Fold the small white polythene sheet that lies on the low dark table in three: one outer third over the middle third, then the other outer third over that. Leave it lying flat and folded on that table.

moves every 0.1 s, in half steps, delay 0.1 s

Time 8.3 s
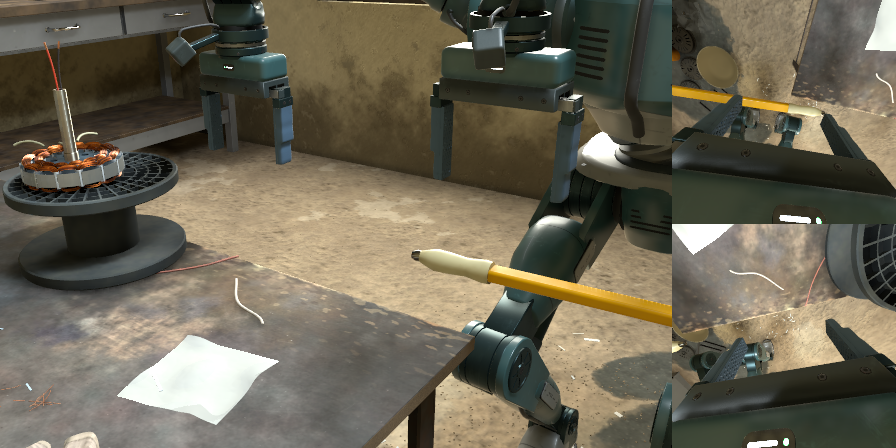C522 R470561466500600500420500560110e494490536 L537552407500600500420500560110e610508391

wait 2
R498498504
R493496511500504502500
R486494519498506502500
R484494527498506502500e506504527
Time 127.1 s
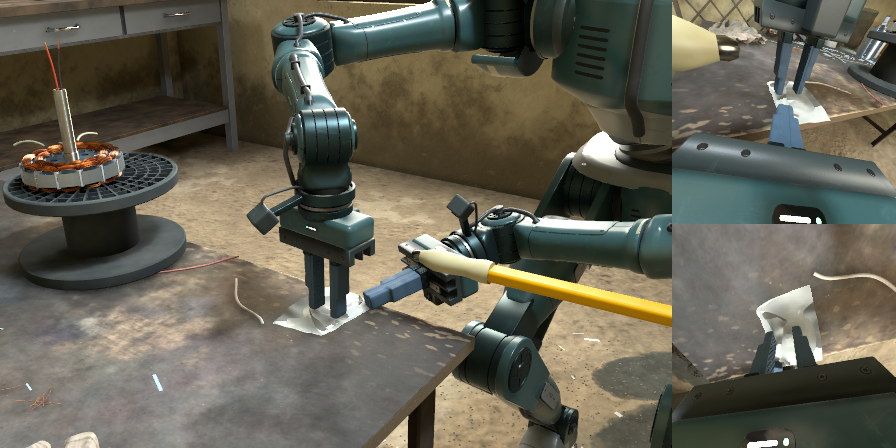C522 R495601434500600500425500566020e486533507 L506601440412519456455501589000e606571413

R525506508500496500500
R517512507
R508514503
R502512500
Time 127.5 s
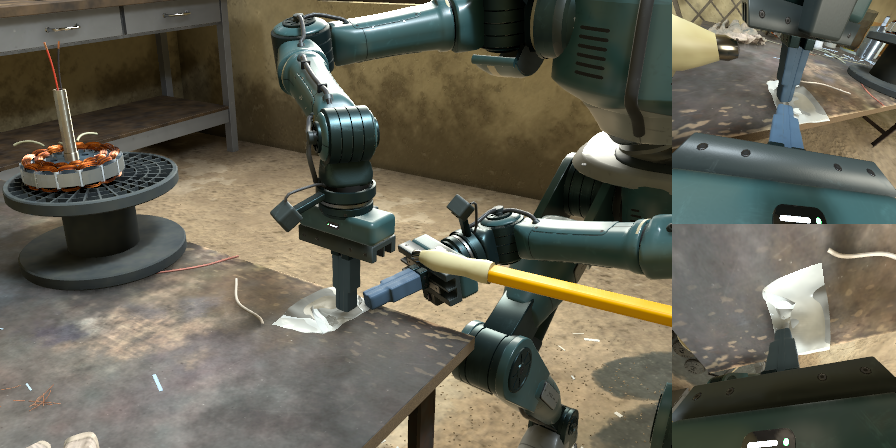C522 R501602435500600500423500564000e486534508 L506601440412518456455501589000e606571413

R496508498
R489506493500502498500
R483504487500508498500
R476502480500512500500
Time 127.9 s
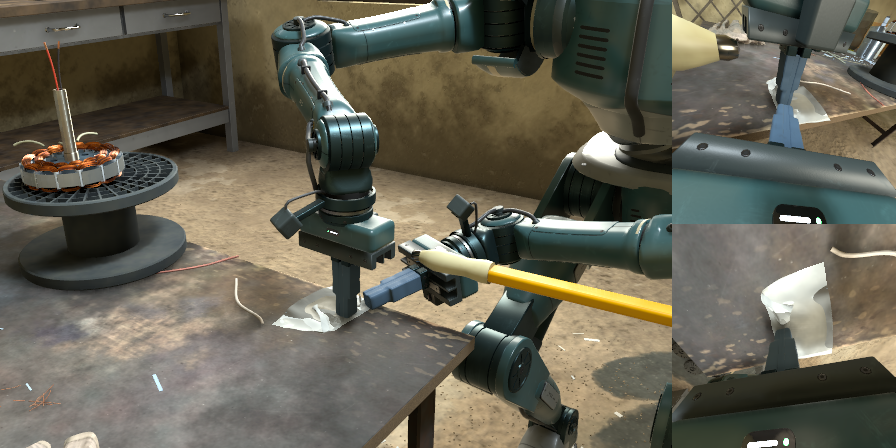C522 R500604435500600500424500565000e486535507 L506601440412518456455501589000e606571413

R470502477500512500500
R466500477500510500500
R468500477
R470500479500502502500
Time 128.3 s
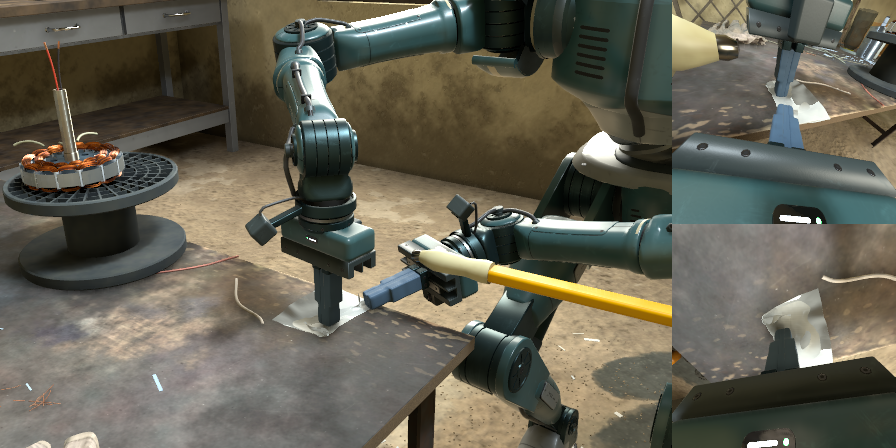C522 R494604430501600500429500571000e487535504 L506601440412518456455501589000e606571413

R475502482
hold
R496500496
hold
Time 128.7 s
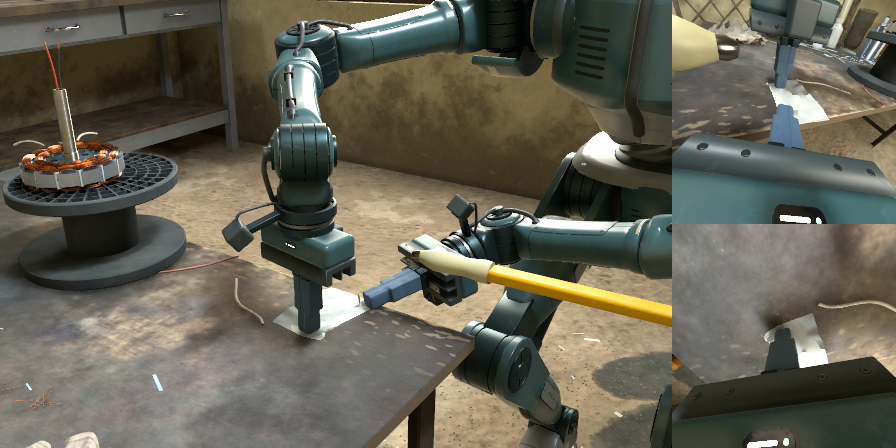C522 R489604427500600500430500571000e488535500 L506601440412518456455501589000e606571413

hold
hold
R502496498500490500500e500492496
R506492495500478498500e500490494
R513494489500472498500e501492490
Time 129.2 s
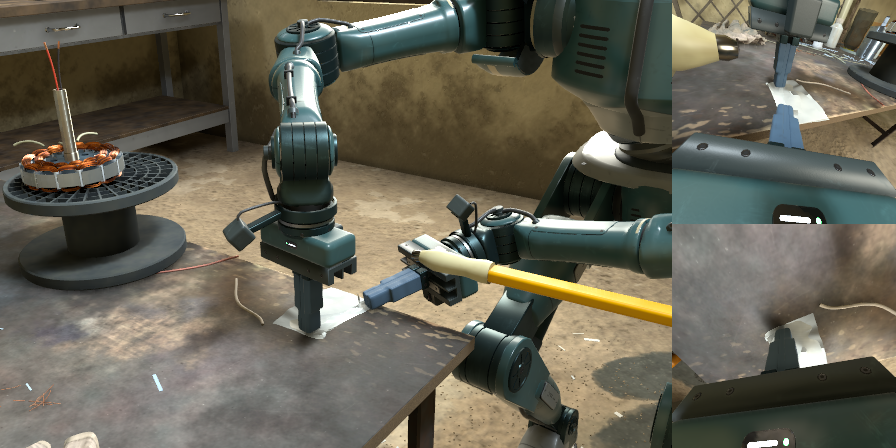C522 R490603426500600500425500566000e488534500 L506601440412518456455501589000e606570413

R515500489500472500500
R513508491500480500500
R504514496500488500500 L502506500
R500512498 L504498500
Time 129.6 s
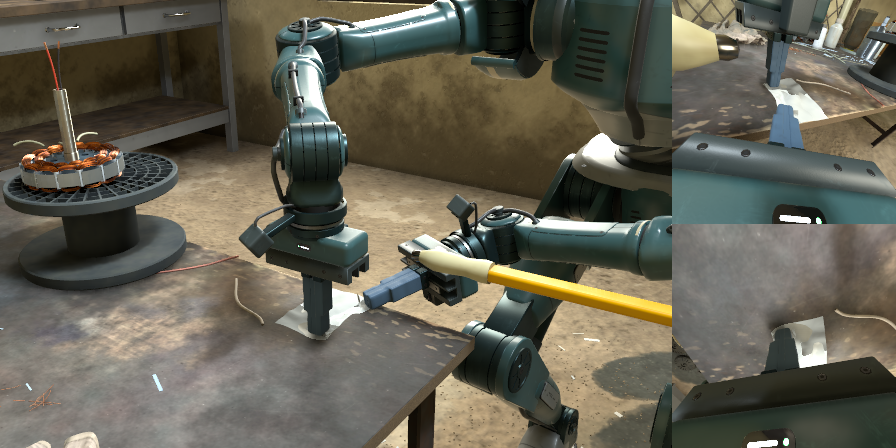C522 R492603424500600500416500554000e489534498 L506601440412518456455501589000e606571413

R500506500500498500500 L508490501502502498500
L521482508502502496500
R500506502500502500500 L537480519505504492500e514490479
R498506502500516500500 L548482526505508488500e518486473
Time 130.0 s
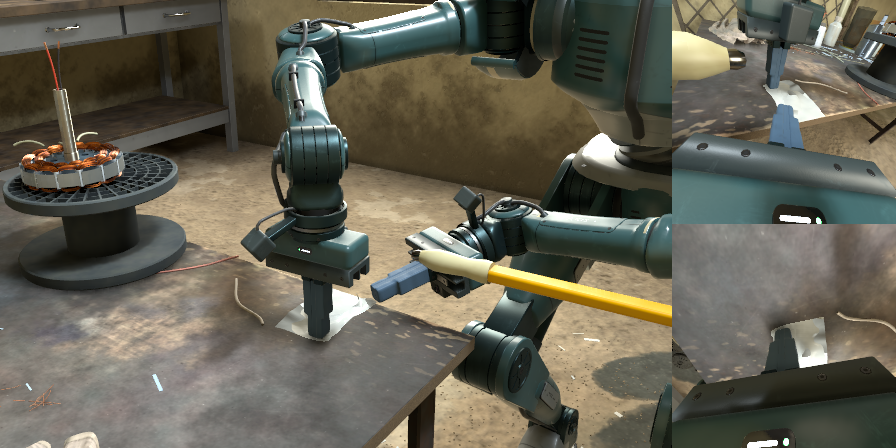C522 R492604424500600500415500552000e489535498 L510598442412521457456501590000e607571411

R494506503500534500500 L554486529507512485500e521488470
R491506507500548500500 L550490520507514483500
R491506513500558500500 L545490512505514484500
R490506519502566500500 L542490505505514486500
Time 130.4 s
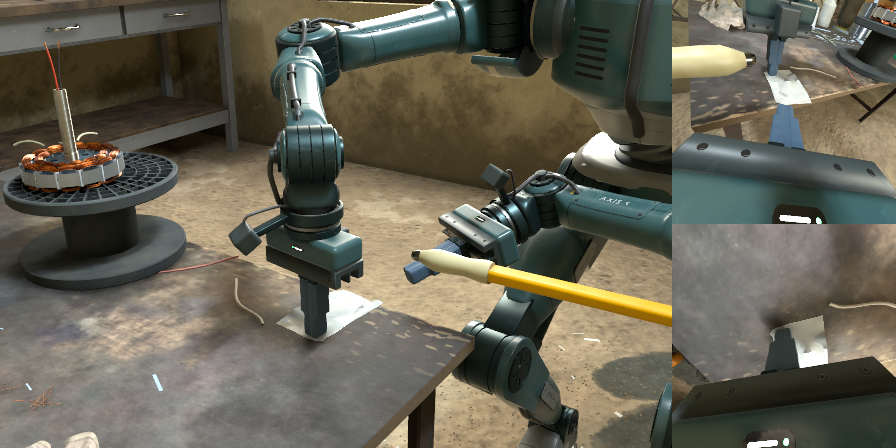C522 R491604425500600499436501577000e488535499 L522595447412534468466501594000e613567402

R490506527502570500500 L540492499505512486500
R489506535500574500500 L537494493503512486500e527474462
R491506541500576500500 L533494489503512490500e527472462
R492506546500576500500 L521498492502508494500
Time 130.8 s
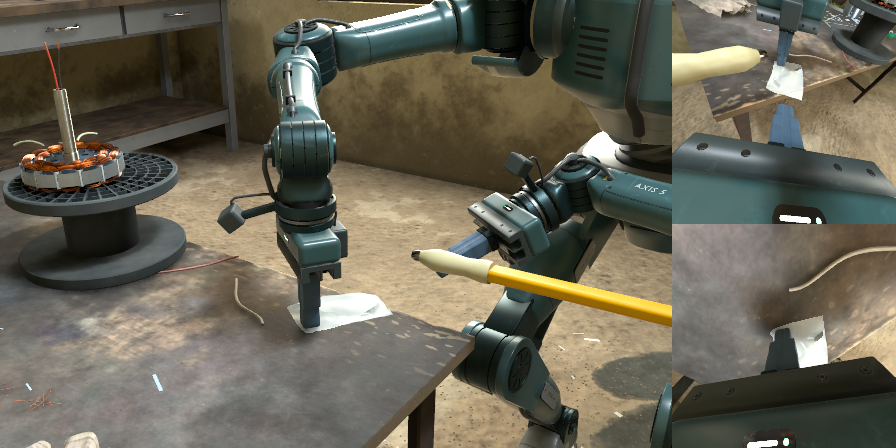C522 R489604431500600499477501597000e487535504 L530593446413542477474501597000e617564397

R492506549502574500500 L506500497
R494506552502568500500
R496506550502562500500e495492542
R498506544500554500500
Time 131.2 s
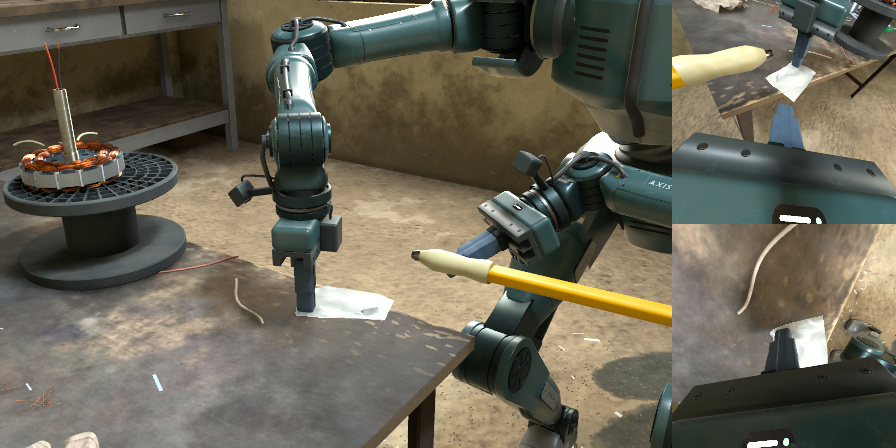C522 R488604440500600499527501596000e486535513 L531593445413544479477500597000e620562394

R499506536500544500500
R500506522502526500500
hold
hold
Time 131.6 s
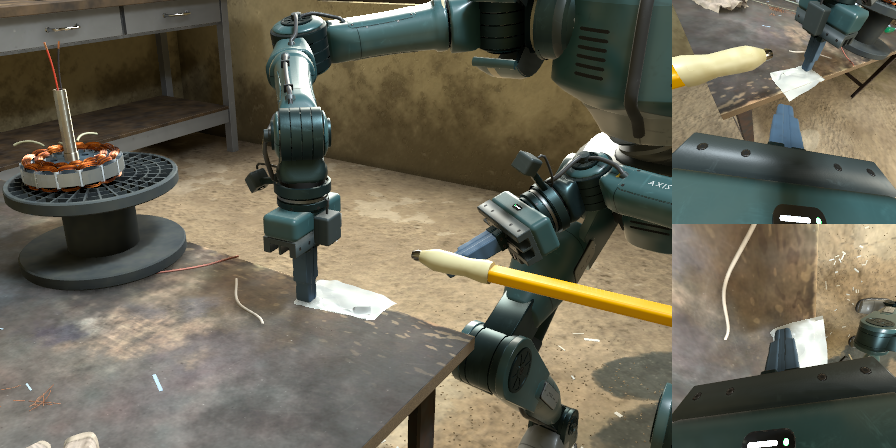C522 R488604446500600499551501586000e485534520 L531593445413544479477500597000e620562394

R502484504502490498510
R504466502502476498512
R508470499500448500500
R514490499502420500513
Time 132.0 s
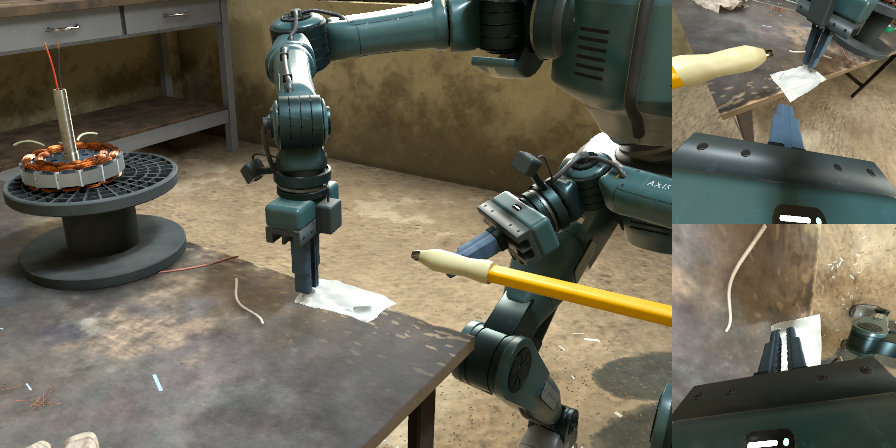C522 R489599446500600500532500595012e485533520 L531593445413544479477500597000e620562394

R516498501504404500500
R518500500504400498512e500496494
R516500499502398498500e501494492
R516500499502396500512e499490494
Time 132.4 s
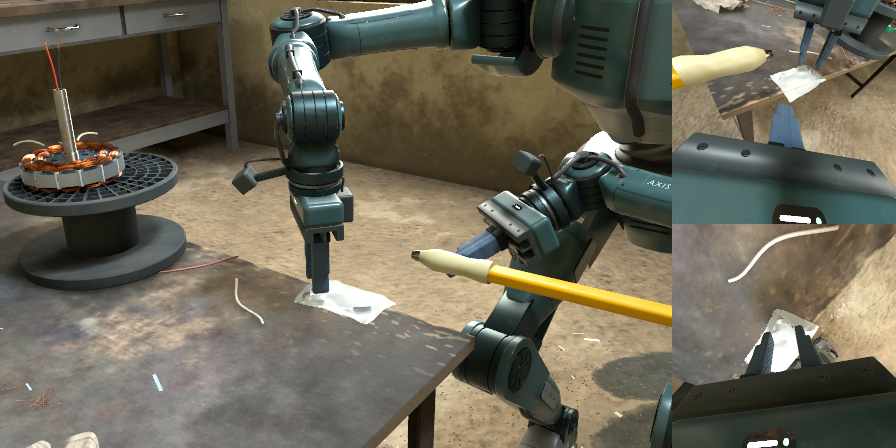C522 R492599446500600502470498595033e485532519 L531593445413544479477500597000e620562394

R516502499502396502500
R518500500502396502512
R518498500502396500500
R516500499502396500513
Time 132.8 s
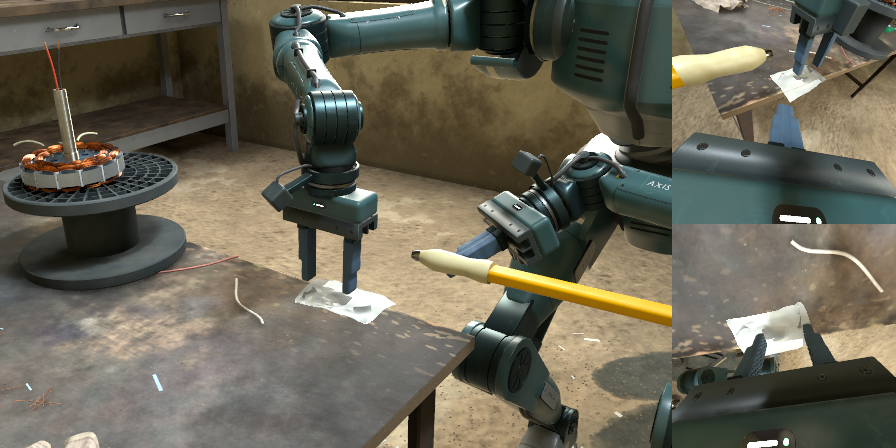C522 R495599446497600501412496547053e485531518 L531593446413544479477500597000e620562394

R516502499502396502500e500494500
R516500499500396502512e500490502
R516500499500396502500e500492504
R516502499500400502509e500496506
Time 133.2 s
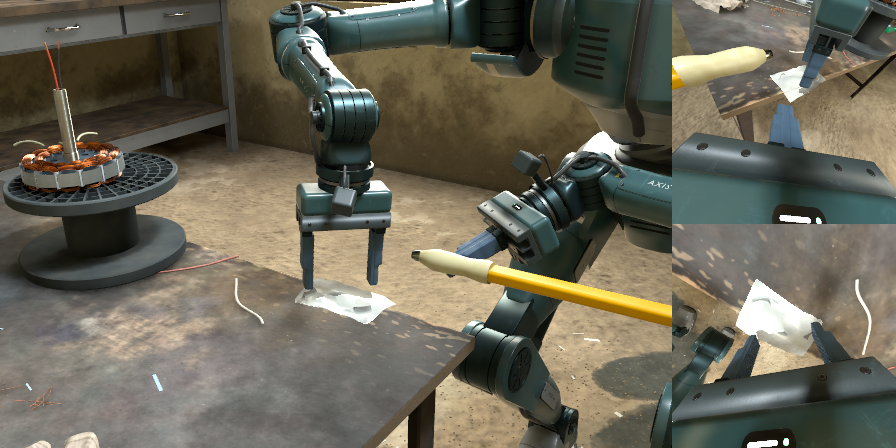C522 R499599446495600498404495471074e485530518 L531593445413544479477500597000e620562394

R516500499500410502500
R512500501500426500500
R506500500500456500500
hold
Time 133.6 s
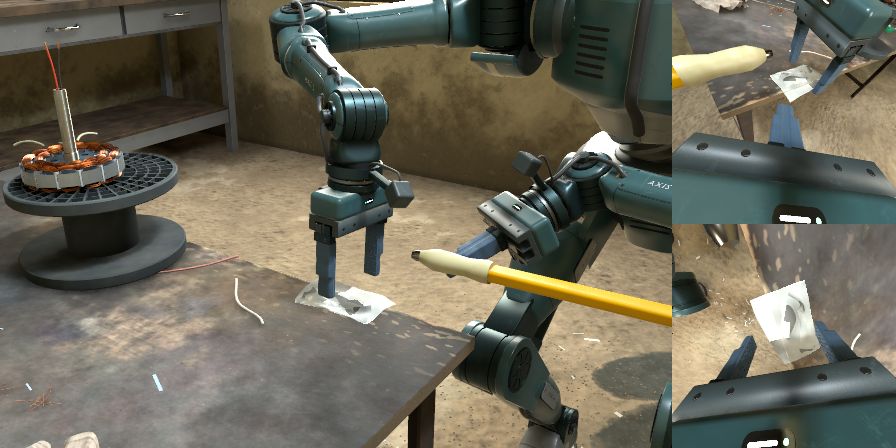C522 R502599446496600495438494422082e485530520 L531593445413544479477500597000e620562394

hold
hold
R503506506498492500480
R505512512496484502476
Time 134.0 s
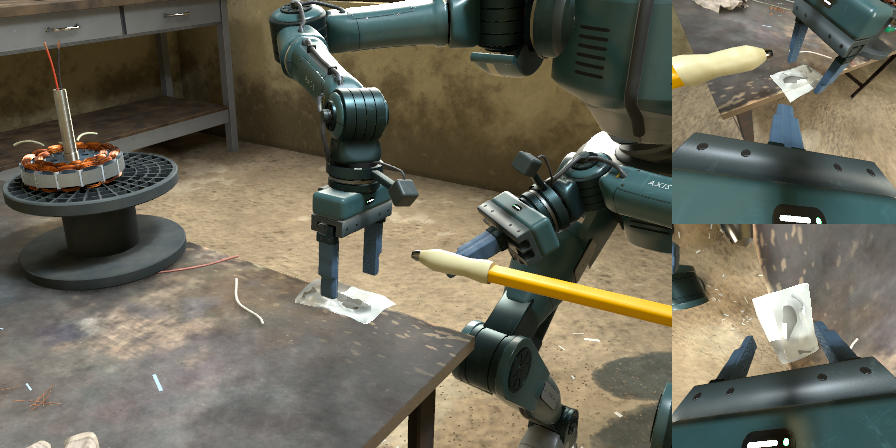C522 R502599446496600494441493420082e485530520 L531593445413544479477500597000e620562394

R507518517496486504500
R507520515496490502500
R505518508
R502516504500498502500
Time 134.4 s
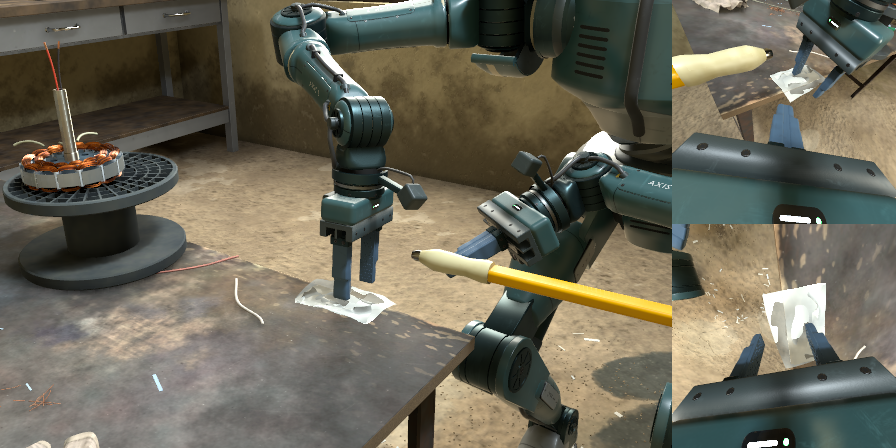C522 R503603449495599491449490415058e485531524 L531593445413544479477500597000e620562394

R500516500496500504500
R500514498487500507497
R498516498472504518500
R498520496458508527491
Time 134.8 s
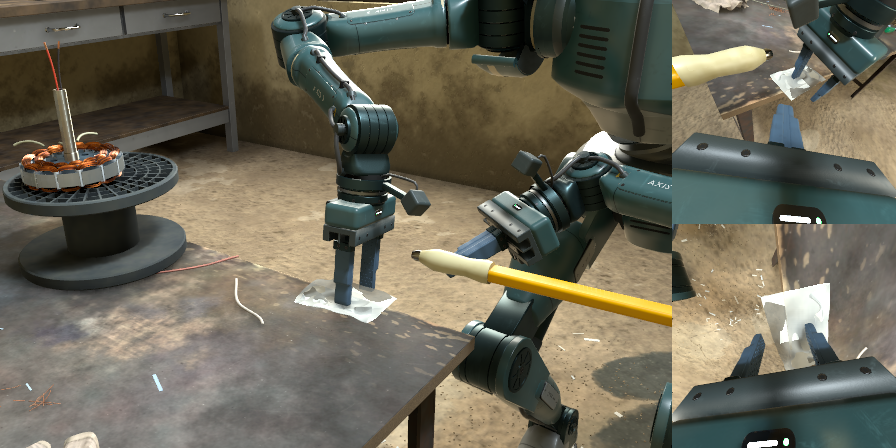C522 R503605449490598483450481416055e485532526 L531593446413544479477500597000e620562394

R498520496451512532500
R500518496453512530493
R499514494460510527500
R498512496470508522495
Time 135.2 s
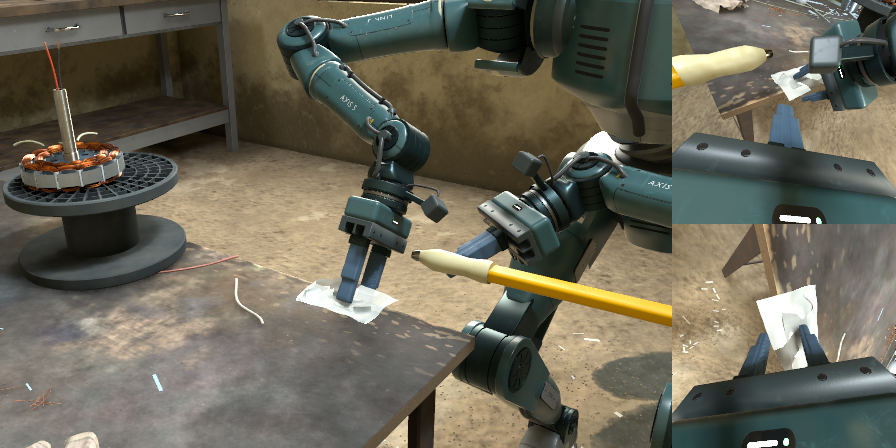C522 R503607447466581453453442434042e487537535 L531593445413544479477500597000e620562394

R498508496485506511500
R500506498496502502500
hold
hold
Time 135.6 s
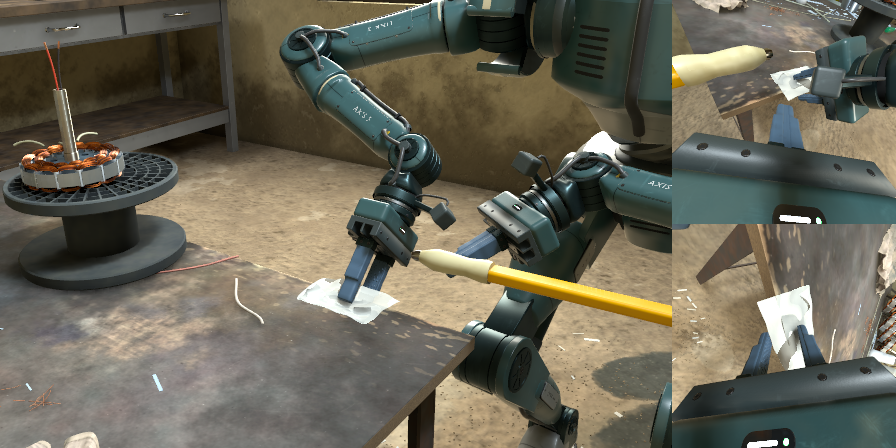C522 R502607446459572445456431442038e488541536 L531593446413544479477500597000e620562394

R502504502502500500494
R502502504500500502489e498496496
R503506506496500504500
R505506508494502505495
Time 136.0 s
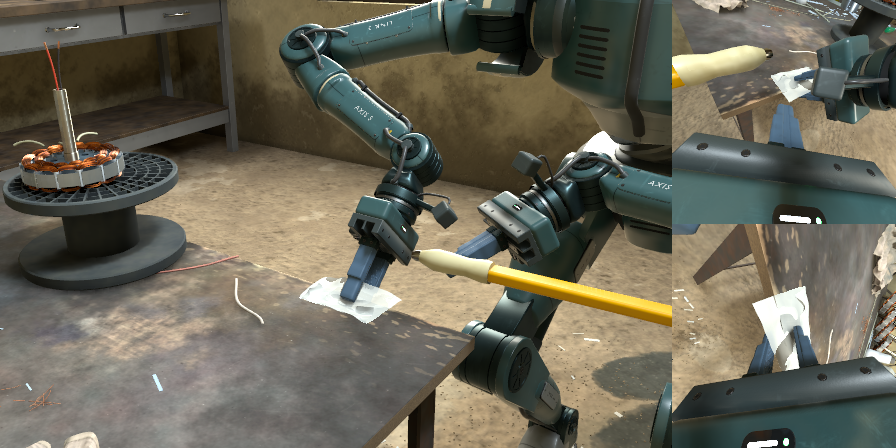C522 R503606446458571443458429444027e488540536 L531593446413544479477500597000e620562394

R505504510494502505500
R503506508496500504495
R502504504502500498500
R500506504513500491497
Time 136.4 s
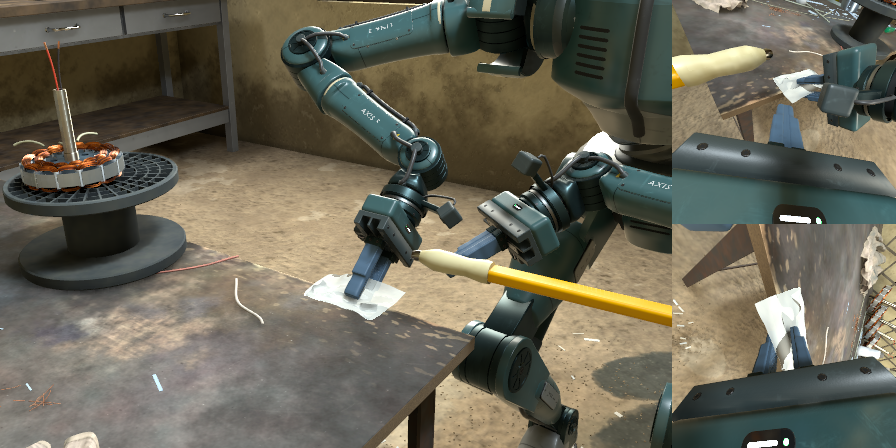C522 R503606447454565439461424448019e488542537 L531593446413544479477500597000e620562394

R498504502526500480500
R498504504539502471496
R498504504547502466500
R500504504549500464497
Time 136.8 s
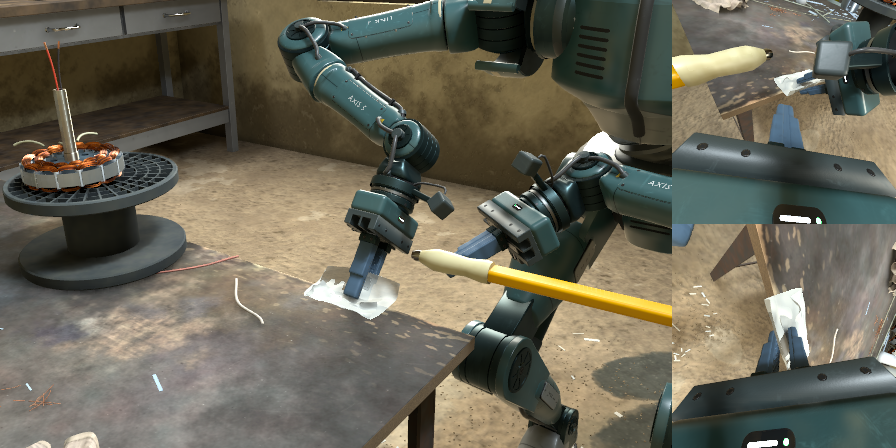C522 R503605447465582454450442435013e487538535 L531593446413544479477500597000e620562394

R500504502534500475500
hold
hold
hold
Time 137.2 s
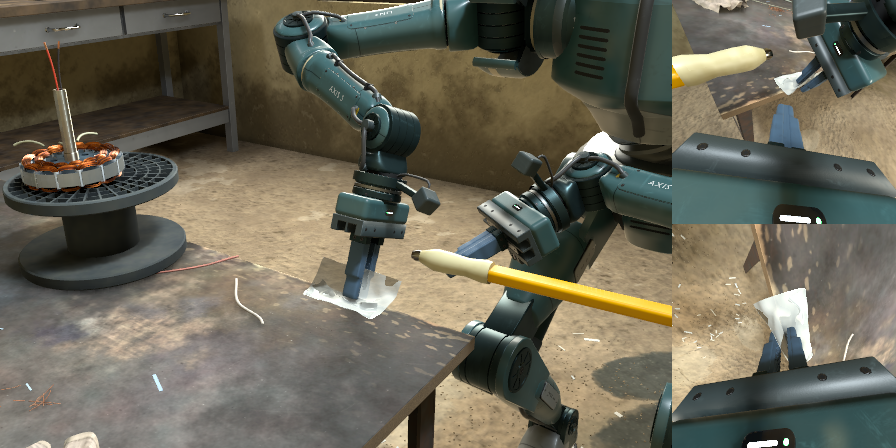C522 R503604447478593470444463426011e486534530 L531593446413544479477500597000e620562394

R500500500500500500500
hold
R500500500500500500503
hold
hold
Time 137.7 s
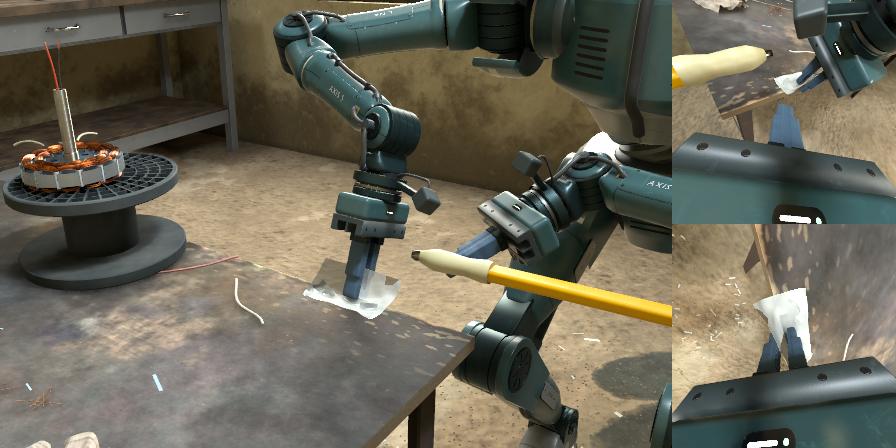C522 R503604447478593470444462426014e486534530 L531593446413544479477500597000e620562394

R498500500500500500497
hold
hold
R500504500502500498500
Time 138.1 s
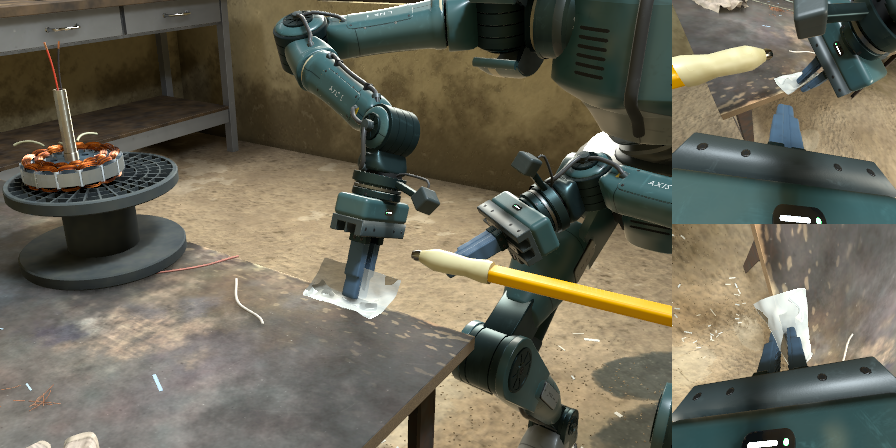C522 R503604447478593470444462426010e486534530 L531593445413544479477500597000e620562394

R502506500504500498500
R502508502
hold
hold
hold
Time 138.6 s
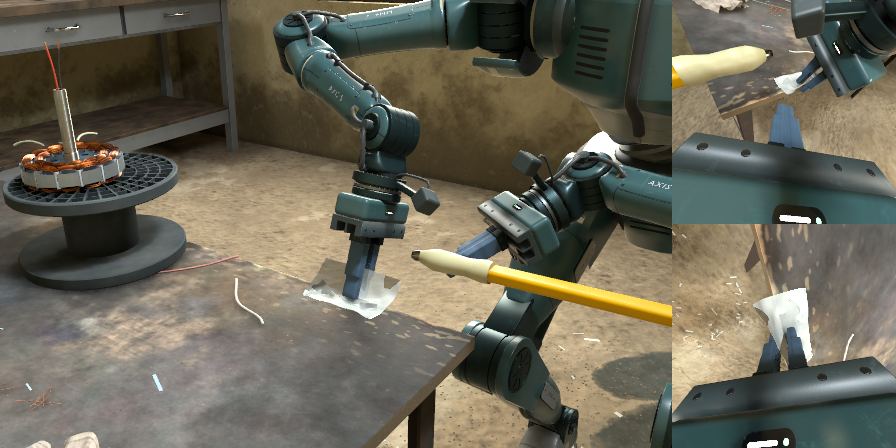C522 R503604447478593471444463426011e486534529 L531593445413544479477500597000e620562394

R498508500526506480503
R496506498547512462497
R493504489552528452496
R495502488551548448500 L496500500
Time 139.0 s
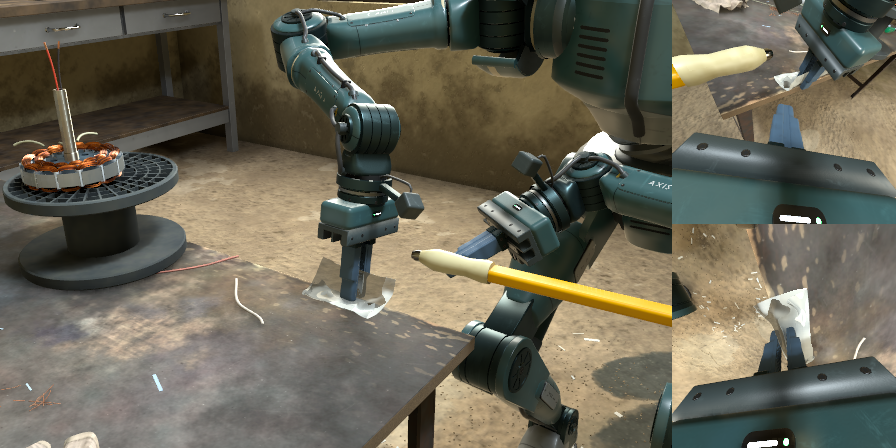C522 R503604447494600492435490425008e485533523 L531593445413544479477500597000e620562394

R492500475543566445500 L484502499500496504500
R489500469535578443500 L466500497499492510500
R487502465525586442500 L444500495497486516500
R485502463515590443497e507530489 L428500492494482520500e456518546
